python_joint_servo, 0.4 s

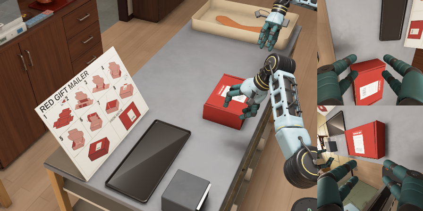R joints 99 55 -81 82 -56 83 -55, 537 -199 1054, 8 63 -77, -5 -77 -63, 50, tips 19 -33 131, 19 33 131, -19 33 131, -19 -33 131. L joints 81 48 -60 113 67 -100 -123, 526 193 1016, 47 2 -88, 88 2 47, 50, tips 19 33 131, 19 -33 131, -19 -33 131, -19 33 131. Torso joints 617. Base. Camera 333 1087 1764, 37 -67 -64, -88 -47 -1
right.servo_j([1.724, 0.965, -1.411, 1.429, -0.970, 1.453, -0.966])
right.gripper.move(0.050)
right.move_thumb(0.019, -0.033, 0.131)
right.move_index(0.019, 0.033, 0.131)
right.move_middle(-0.019, 0.033, 0.131)
right.move_ring(-0.019, -0.033, 0.131)
left.servo_j([1.408, 0.844, -1.040, 1.969, 1.177, -1.752, -2.149])
left.gripper.move(0.050)
left.move_thumb(0.019, 0.033, 0.131)
left.move_index(0.019, -0.033, 0.131)
left.move_middle(-0.019, -0.033, 0.131)
left.move_ring(-0.019, 0.033, 0.131)
torso.move(0.617)
base.move(0.000, 0.000, 0.000)

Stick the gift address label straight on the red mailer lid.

right.servo_j([1.724, 0.964, -1.411, 1.427, -0.971, 1.453, -0.967])
right.move_index(0.019, 0.034, 0.131)
left.servo_j([1.408, 0.848, -1.038, 1.976, 1.180, -1.755, -2.146])
